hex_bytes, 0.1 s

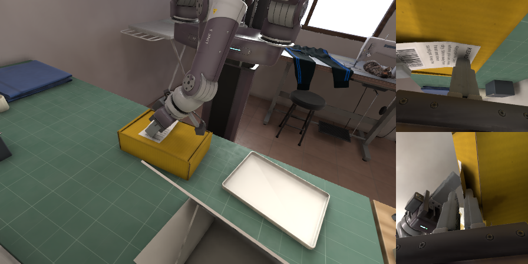R -53 379 542, -41 18 -89, 7 98 17, 13. L -95 380 467, -55 81 19, -43 -7 -90, 0. Base. Camera 1233, 7 62 78, 99 -12 0

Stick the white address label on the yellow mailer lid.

8367F97847FB7FB80ED11800800800800800800FFF800800800
